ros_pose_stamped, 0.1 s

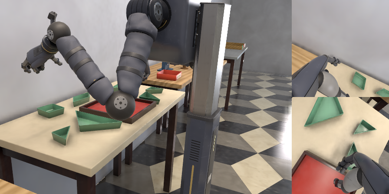R 380 -236 126, 7 69 -72, 4 -72 -69, 20, tips 15 29 125, 24 65 125, 6 64 125, -10 40 66, -21 39 60. L 437 356 289, 39 -64 -66, -74 -64 19, 96, tips 15 12 123, 23 -106 124, 6 -106 125, -10 -40 66, -21 -39 60. Base. Camera -399 1044 491, 46 -84 -29, -87 -49 4
right_pose: {position: {x: 0.3800, y: -0.2356, z: 0.1262}, orientation: {x: -0.928, y: -0.003, z: -0.041, w: 0.372}}
right_gripper: {position: 0.0200}
right_thumb: {thumb_x: 0.0150, thumb_y: 0.0292, thumb_z: 0.1245}
right_index: {index_x: 0.0237, index_y: 0.0647, index_z: 0.1253}
right_middle: {middle_x: 0.0060, middle_y: 0.0639, middle_z: 0.1255}
right_ring: {ring_x: -0.0099, ring_y: 0.0400, ring_z: 0.0660}
right_little: {little_x: -0.0208, little_y: 0.0391, little_z: 0.0598}
left_pose: {position: {x: 0.4370, y: 0.3559, z: 0.2893}, orientation: {x: 0.844, y: -0.345, z: 0.329, w: 0.247}}
left_gripper: {position: 0.0960}
left_thumb: {thumb_x: 0.0151, thumb_y: 0.0123, thumb_z: 0.1230}
left_index: {index_x: 0.0233, index_y: -0.1055, index_z: 0.1243}
left_middle: {middle_x: 0.0059, middle_y: -0.1061, middle_z: 0.1253}
left_ring: {ring_x: -0.0097, ring_y: -0.0403, ring_z: 0.0663}
left_little: {little_x: -0.0214, little_y: -0.0392, little_z: 0.0598}
base: {forward: 0.0000, left: 0.0000, turn_left: 0.000}

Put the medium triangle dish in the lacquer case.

right_pose: {position: {x: 0.3670, y: -0.2503, z: 0.1183}, orientation: {x: -0.938, y: 0.069, z: -0.034, w: 0.337}}
right_gripper: {position: 0.0199}
right_thumb: {thumb_x: 0.0150, thumb_y: 0.0293, thumb_z: 0.1245}
right_index: {index_x: 0.0237, index_y: 0.0642, index_z: 0.1246}
right_middle: {middle_x: 0.0060, middle_y: 0.0640, middle_z: 0.1255}
right_ring: {ring_x: -0.0107, ring_y: 0.0401, ring_z: 0.0662}
right_little: {little_x: -0.0204, little_y: 0.0391, little_z: 0.0598}
left_pose: {position: {x: 0.4372, y: 0.3557, z: 0.2888}, orientation: {x: 0.844, y: -0.345, z: 0.329, w: 0.247}}
left_thumb: {thumb_x: 0.0150, thumb_y: 0.0120, thumb_z: 0.1231}
left_index: {index_x: 0.0226, index_y: -0.1056, index_z: 0.1243}
left_middle: {middle_x: 0.0055, middle_y: -0.1062, middle_z: 0.1253}
left_ring: {ring_x: -0.0098, ring_y: -0.0405, ring_z: 0.0664}
left_little: {little_x: -0.0210, little_y: -0.0393, little_z: 0.0603}
base: {forward: 0.0000, left: 0.0000, turn_left: -0.001}
